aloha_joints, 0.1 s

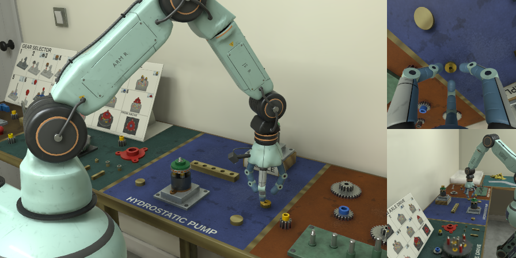R joints 31 38 103 7 33 -58, 416 -258 49, 0 0 -100, 93 36 0, 38, tips 0 -27 146, 23 13 147, -24 14 147. Torso joints 283. Base. Camera -508 -736 657, 73 57 -38, 60 -80 -3
[0.533, 0.664, 1.791, 0.130, 0.577, -1.006, 0.27, 0.000, -0.027, 0.146, 0.023, 0.013, 0.147, -0.024, 0.014, 0.147, 0.283, 0.000, 0.000, 0.000]

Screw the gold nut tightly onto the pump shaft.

[0.532, 0.682, 1.783, 0.120, 0.563, -0.998, 0.26, 0.000, -0.027, 0.146, 0.024, 0.013, 0.146, -0.024, 0.013, 0.146, 0.283, 0.000, 0.000, 0.000]
